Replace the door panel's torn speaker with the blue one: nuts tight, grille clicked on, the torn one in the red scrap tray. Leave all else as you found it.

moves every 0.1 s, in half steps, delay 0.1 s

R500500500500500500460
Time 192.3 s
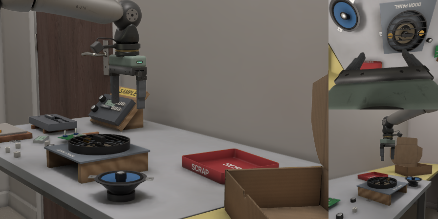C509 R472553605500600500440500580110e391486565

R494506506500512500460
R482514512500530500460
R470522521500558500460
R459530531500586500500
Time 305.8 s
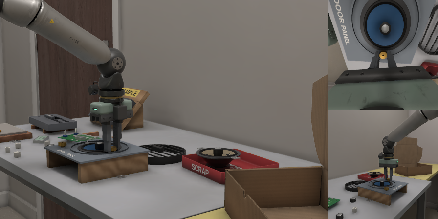C509 R461584608500600500577500564021e393486563

R500498500501608498500
R500498500501608498500
R500498500500602500500
R500498500500584500500
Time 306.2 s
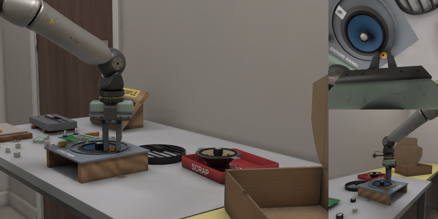C509 R461584608500600500599500488021e393486563

R500498500500562500500
R500498500500534500500
hold
hold
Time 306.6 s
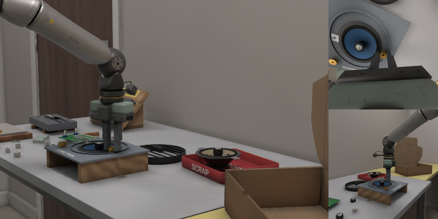C509 R461584608500600500588500452021e393486564

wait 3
R500496500
hold
hold
R500496500500500500510
hold
hold
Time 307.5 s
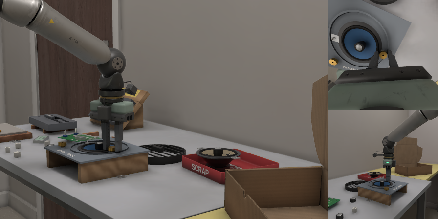C509 R461584608500600500588500452031e392486563

hold
R498502499500488500500
R500502500500468500500
R500500500500442500500
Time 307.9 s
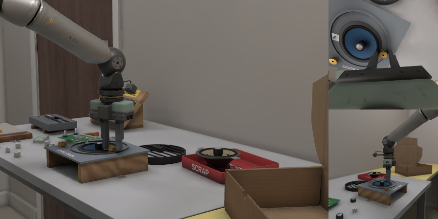C509 R461584608500600500589500455031e392486563

R500500500500416500500
R500500500500400500500
R500500500500396500500e504500493
R500500500500396500500
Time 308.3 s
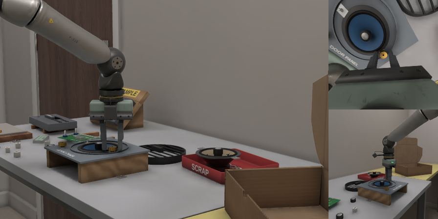C509 R461584608500600500599500512031e392486563

R501500498500396500500
R500500500500396500500
R500500500500396500500
R500500500500394500500
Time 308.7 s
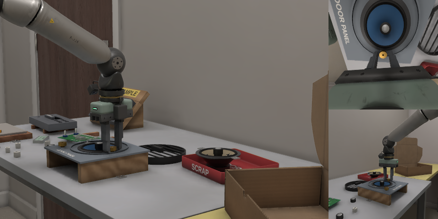C509 R461584608500600500562500579031e393486562

R500500500500396500500
R500500500500396500500
R500500500500396500500
R500500500500396500500
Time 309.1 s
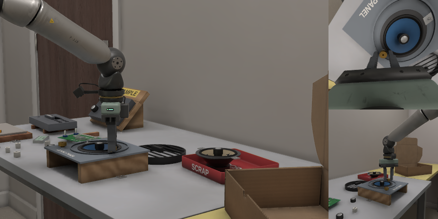C509 R461584608500600500487500599031e393486562

R500500500500396500500
R500500500500396500500
R500500500500396500500
R500500500500396500500
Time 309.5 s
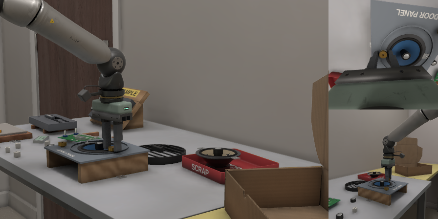C509 R461584608500600500420500560031e393486562

R500500500500396500500
R500498500500396500500
R500498500500396500500e503500492
R500500500500396500500
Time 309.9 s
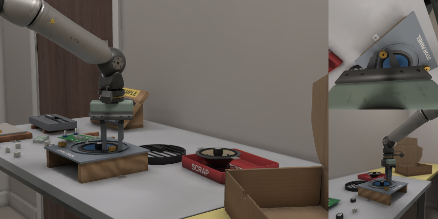C509 R461584608500600500401500486031e393486562

R501502498500396500500
R500500500500396500500
R500500500500396500500
R500500500501408498500
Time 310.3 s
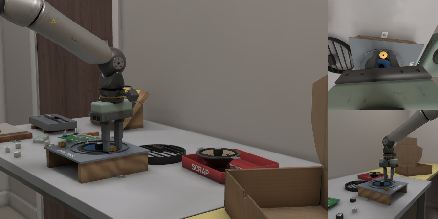C509 R461584608499600500440500420031e394487561

R500500500501428498500
R500500500500454500500
R500500500
R500500500500496500500
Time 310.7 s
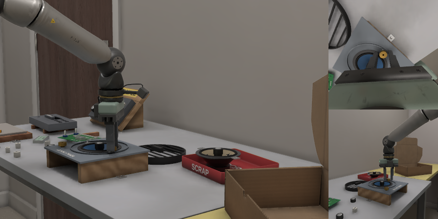C509 R461584608500600500491500400031e394487560

hold
R500500500500500500469
hold
hold
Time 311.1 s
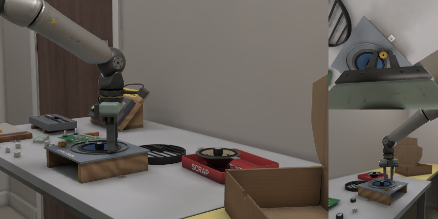C509 R461584608500600500493500400022e394487560

hold
R500500500500512500500
R500500500500532500500
R500500500500556500500
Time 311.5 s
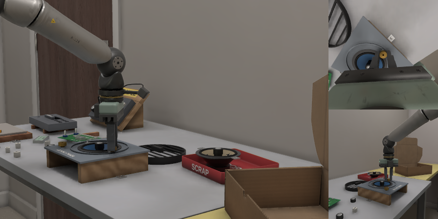C509 R461584608500600500490500401021e394487560

R500500500500580500500
R500500500500594500500
R500500500500598500500
R500500500500600500500
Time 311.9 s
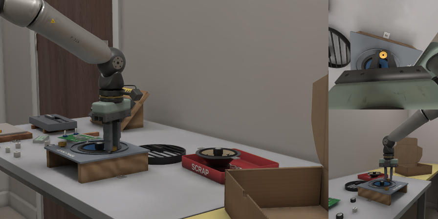C509 R461584608500600500439500421021e394486561

R500500500500600500500
R500500500500600500500
R500500500500598500500
R500500500500598500500
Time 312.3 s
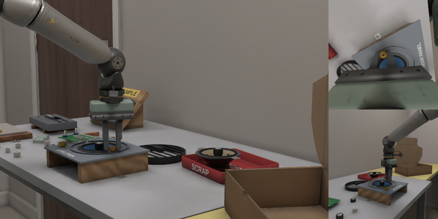C509 R461584608500600500401500485021e393486562

R500500500500600500500
R500500500500600500500
R500500500500598500500
R500500500500598500500
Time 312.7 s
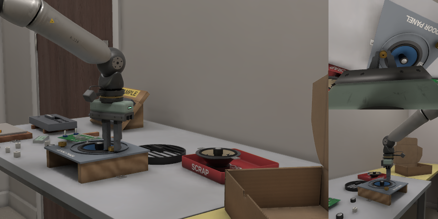C509 R461584608500600500417500556021e393486562

R500500500500600500500
R500500500500600500500
R500500500500600500500
R500500500500598500500
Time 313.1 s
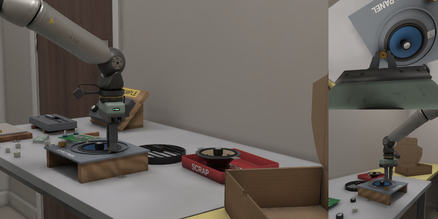C509 R461584608500600500478500598021e393486562

R500500500500598500500
R500500500500600500500
R500500500500600500500
R500500500500590500500
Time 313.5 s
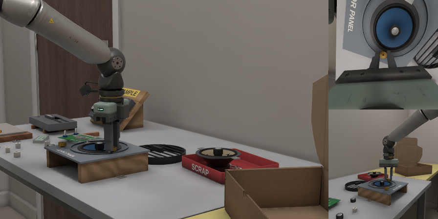C509 R461584608500600500550500587021e392486563

R500500500500570500500
R500500500500546500500
R500500500500522500500
hold
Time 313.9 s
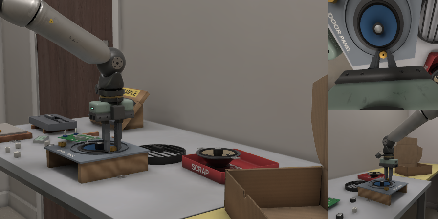C509 R461584608500600500586500551021e392486563

hold
R500500500500504500500
R500500500500504500511
hold
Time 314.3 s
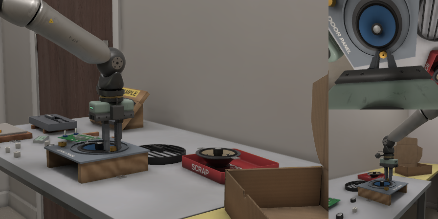C509 R461584608500600500587500549021e392486563

hold
hold
R500498500500500500503
R500486500
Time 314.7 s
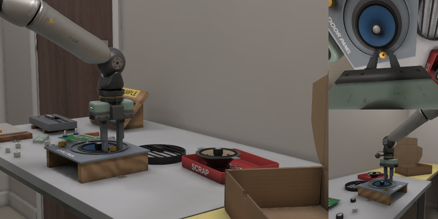C509 R461584608500600500588500548035e392486563

R497474501500498500500
R487472506500480500500
R476478511500458500500
R467486514500432500500
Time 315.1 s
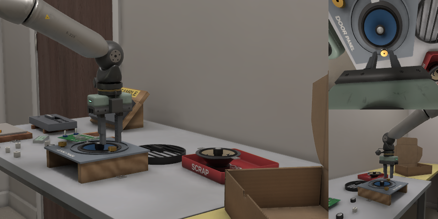C509 R459579609500600500582500557035e390486563

R461496516500408500500
R460500517500398500500
R460502517500396500500
R460502517500394500500
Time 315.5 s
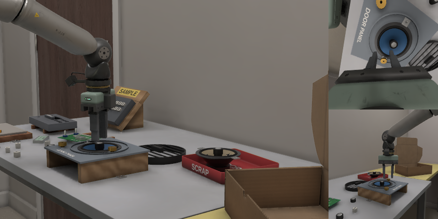C509 R451578612500600500527500596035e384485562

R460500517500394500500
R460500517500394500500
R462500518500394500500
R462502518500394500500
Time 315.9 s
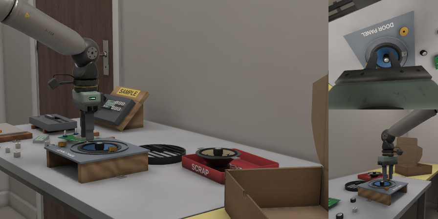C509 R442578616500600501449500586035e379485561

R460502517499394502500
R461500516500394500500
R461500516500396500500
R460500517500396500500
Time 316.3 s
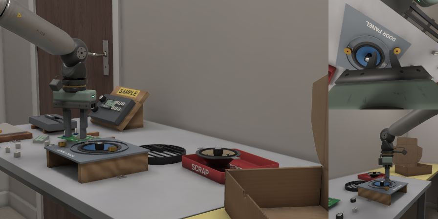C509 R434578620500600500403500523035e376485560

R462500518500402500500
R467500514500424500500
R472500510500450500500
R484500506500474500500
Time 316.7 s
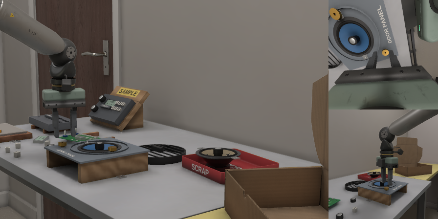C509 R426578623500600500408500460035e373485559

hold
hold
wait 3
R500502500
hold
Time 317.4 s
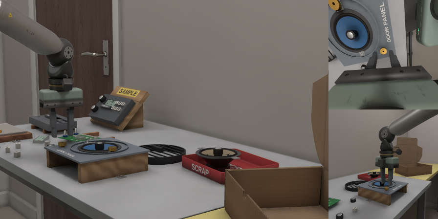C509 R425578624500600500412500453035e372485558

R500502500
hold
hold
hold
R500510500
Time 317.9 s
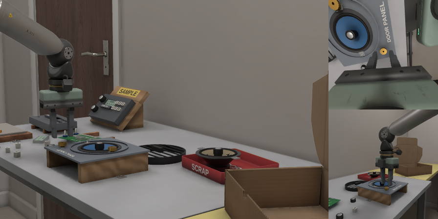C509 R425578624500600500411500454035e373485558

R500522500
R500524500
R500520500
R500514500
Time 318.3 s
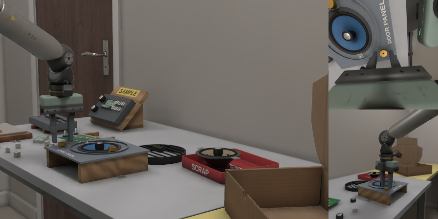C509 R425582624500600500411500453035e374485559

R500510500500500500465
hold
hold
hold
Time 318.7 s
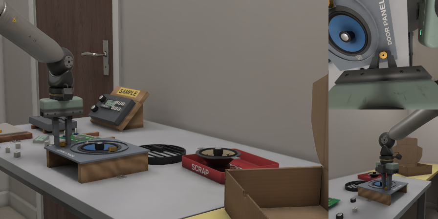C509 R425584624500600500412500453021e375485560

R500498500
R500488500500498500500
R502476501500490500500
R512472508500466500500
R521476516500440500500
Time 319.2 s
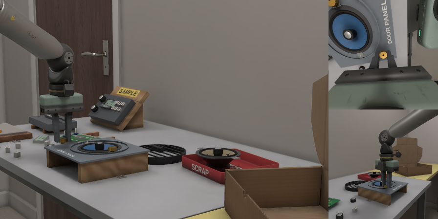C509 R425581624500600500415500448021e374485559

R529486521500418500500
R533494523500404500500
R536500525500398500500
R536502525500398500500
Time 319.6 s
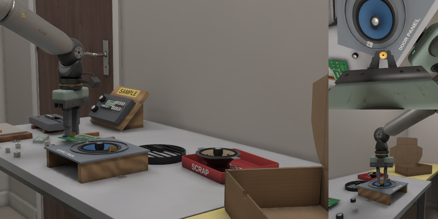C509 R431578629500600500463500407021e379485562

R536502525500408500500
R534502524501422498500
R526508519501448498500
R514514511500474500500
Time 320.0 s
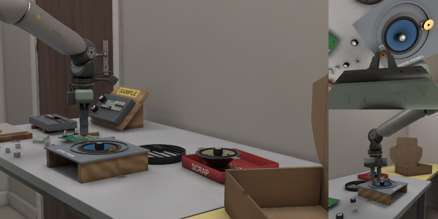C509 R439579634500600500527500404021e387486567

R506512506
R502504501
hold
hold
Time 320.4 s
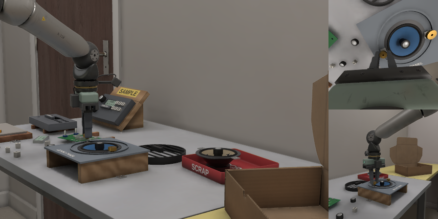C509 R440581635500600500533500406021e390487569

R500504500
R500506500
R500508500
R500510500
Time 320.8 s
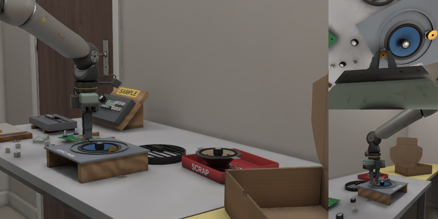C509 R440581635500600500533500406021e390487569

R500510500
R500508500
R500506500
R500504500502504501500
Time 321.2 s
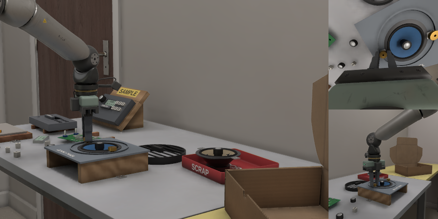C509 R440583635500600500533499406021e391487570

R500504500502522501500
R500504500500546500500
R500504500500574500500
R500504500502598501500
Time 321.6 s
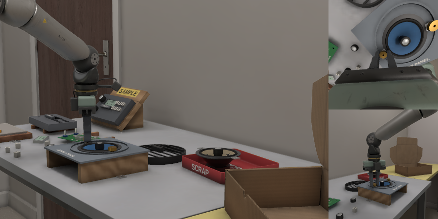C509 R440583635500600499509499400021e391487570

R500504500500608500500
R500504500500608500500
R500504500501608498500
R500504500501610498500
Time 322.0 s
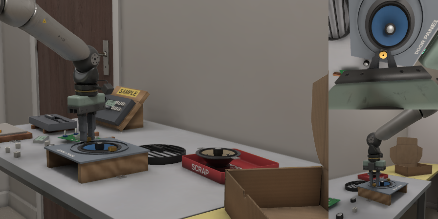C509 R440583635500600500436500423021e391487570

R500504500500610500500
R500504500500608500500
R500504500501610498500
R500504500500610500500
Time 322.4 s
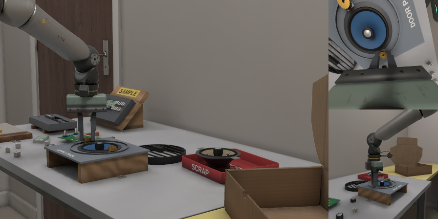C509 R440583635500600500400500495021e390487570

R500504500500608500500
R502504501500608500500
R502504501500610500500
R502504501500610500500
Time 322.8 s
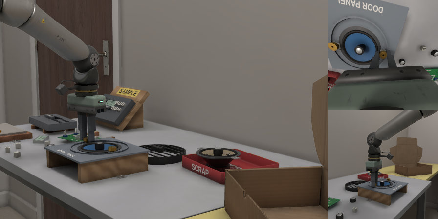C509 R440583635500600500428499569021e390487570

R502504501500608500500
R502504501500608500500
R502504501500610500500
R502504501500610500500
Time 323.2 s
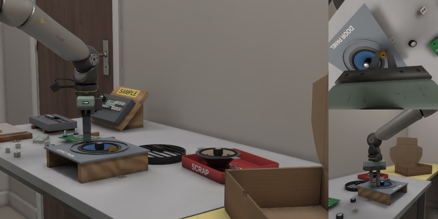C509 R440583635500600500500500600021e389487571

R502504501500608500500
R502504501500610500500
R500504500500610500500
R500504500500608500500
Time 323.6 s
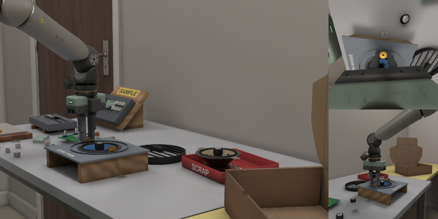C509 R440583635500600500573500568021e389487571

R501504498500608500500
R501504498500606500500
R500504500500588500500
R500504500500562500500
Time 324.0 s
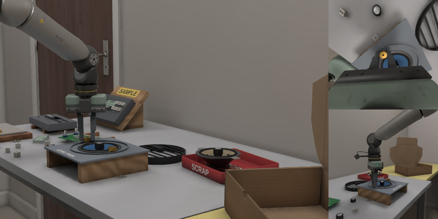C509 R440583635500600500600500497021e388487571

R500504500500534500500
hold
hold
R500504500500500500510
